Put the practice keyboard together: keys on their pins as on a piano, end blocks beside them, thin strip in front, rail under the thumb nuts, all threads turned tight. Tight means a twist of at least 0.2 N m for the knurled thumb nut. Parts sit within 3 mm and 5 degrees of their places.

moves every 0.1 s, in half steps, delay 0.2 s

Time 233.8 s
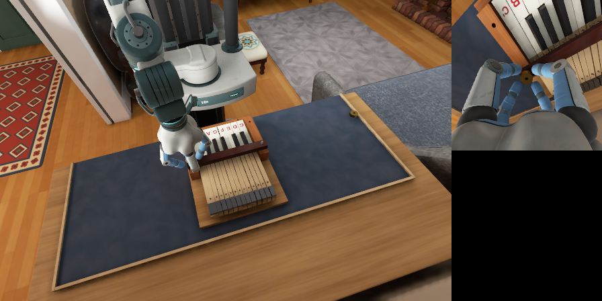C556 R466628327501600500556500417036t500473658i527500657m500527657r473500657e440524382

R500500497500380500500
R500500500500380500500
R501500502498380501500
R500500500498380501500e501502502
R500500500500380500500
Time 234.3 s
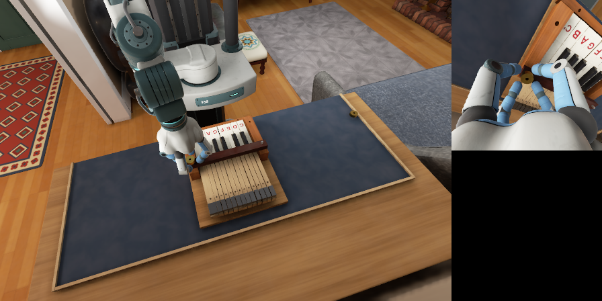C556 R466628327501600500599499510036t500473658i527500657m500527657r473500657e440523381

R500500500500380500500
R500500500500380500500t500506500i495500500m500495500r505500500
R500500500498380501500
R500500500498406501500t500506500i495500500m500495500r505500500
R500500500500452500500t500506500i495500500m500495500r505500500
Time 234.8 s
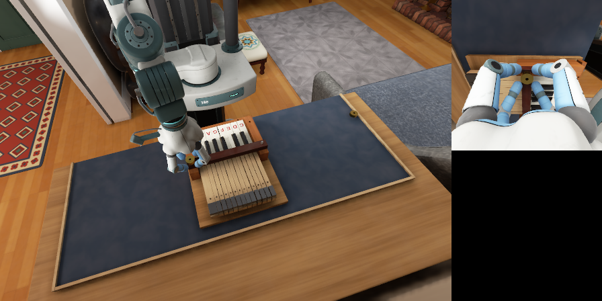C556 R466628327500600500538500593034t500474658i526500657m500527657r474500657e440522381

Rt500506500i495500500m500495500r505500500
Rt500501499i495500500m500495500r505500500
Rt500505497i494500497m500493497r507500497
R500500500500508500500t500513493i483500490m500482490r518500490
R500500500500546500500t500520489i473500483m500473483r527500483
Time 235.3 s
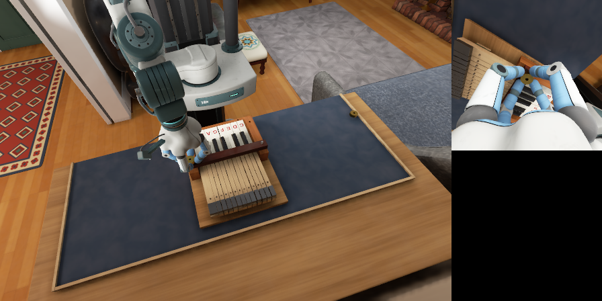C556 R466628327500600500496500600022t500480659i520500658m500521658r479500658e441522380

R500500500500590500500t500521489i472500482m500472482r528500482e500506506
R500498500500612500500t500520489
R500498500500616500500
R500498500501616502500i473500483
R500498500500616500500
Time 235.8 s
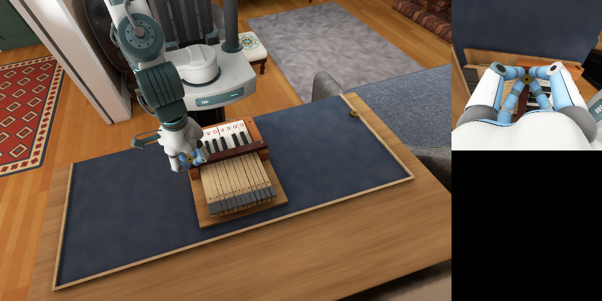C556 R466628327500600500547500588019t500482657i519500657m500519657r481500657e441523381

R500498500500616500500
R500498500500618500500e500506506
R500498500500618500500
R500498500500616500500
R502498499500616500500
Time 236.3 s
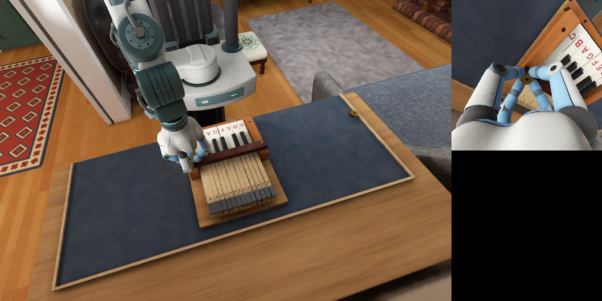C556 R466628327500600500600500504019t500482657i519500657m500519657r481500657e441523381

R502498499500616500500
R502498499500616500500e500506506
R499498498500618500500
R500496500499618498500
R499498498499616498500
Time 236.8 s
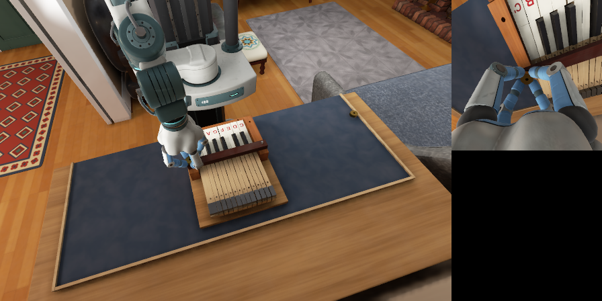C556 R466629327500600500554501416019t500482657i519500657m500519657r481500657e441524381

R499498498500616500500
R499498498500616500500
R499496498500618500500e501508507
R499496498500618500500
R499498498500618500500
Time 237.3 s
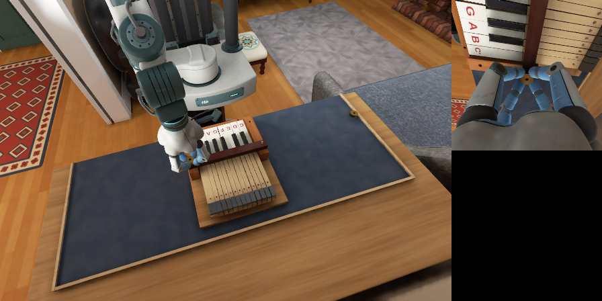C556 R466629327500600500454500411019t500482657i519500657m500519657r481500657e441524382

R499498498500616500500
R499496498497616500500
R499496498498616501500
R499496498500618500500
R499496498500612500500t500514493i479500488m500479488r521500488e501506507
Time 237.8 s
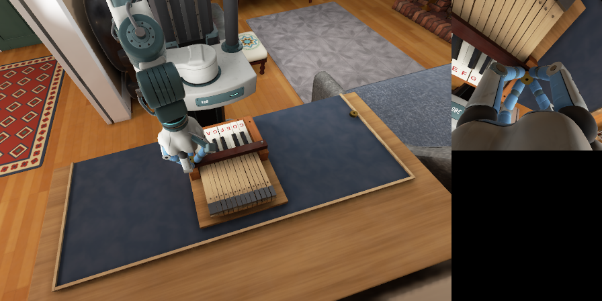C556 R466629327500600500400500495019t500482657i519500657m500519657r481500657e441525383

R498496501500588500500t500505498i493500497m500492497r508500497
R498496501498560501500t500499500i501500500m500501500r499500500
R500498500500530500500t500497500i503500500m500503500r497500500
Rt500495499i505500499m500505499r495500499
Rt500493499i507500499m500506499r494500499
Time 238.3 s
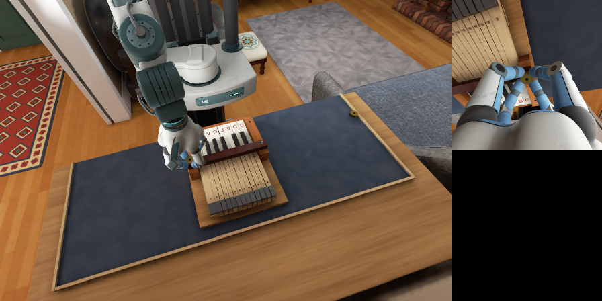C556 R466628327500600500430500572021t500480658i520500657m500521658r480500658e441526383

R500500500500500500500t500494500i505500500m500504500r495500500
Rt500497501
hold
R498500501500474500500
R498500501500428500500
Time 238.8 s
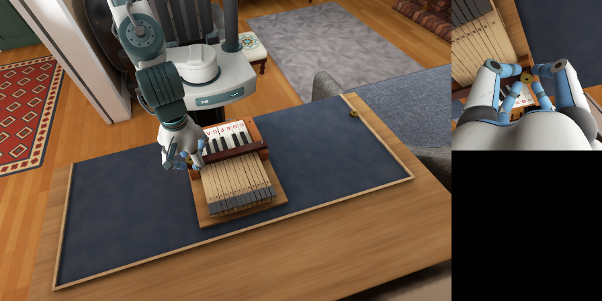C556 R466628327500600500434500575035t500473657i527500657m500527657r473500657e441526383

R500500500500394500500
R502500499500382500500
R500500500500380500500e500500500
R500500500500380500500
R500498500500380500500
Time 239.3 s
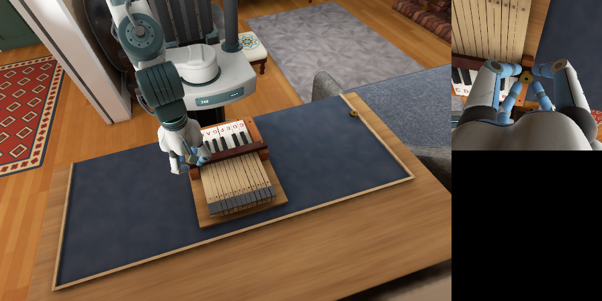C556 R466628327500600500402500520035t500473658i527500657m500527657r473500657e441525383

R500500500500380500500
R500500500500380500500
R500500500500380500500e498500501
R500500500500380500500
R498500501500380500500
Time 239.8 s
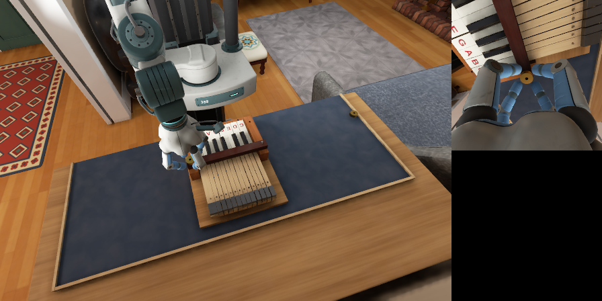C556 R466628327500600500436500423035t500473658i527500657m500527657r473500657e441524382

R500500500500380500500
R500500500500380500500
R500500500500380500500
R500500500500380500500e501504502
R502500499500380500500
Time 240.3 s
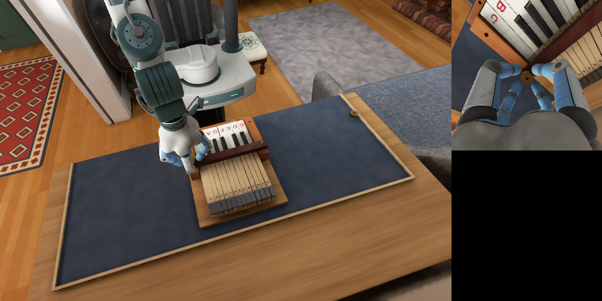C556 R466628327501600500537500407035t500473658i527500657m500527657r473500657e440523382

R501500502498380501500
R501500502498380501500
R500500500500380500500
R498500501500380500500
R500500500500380500500
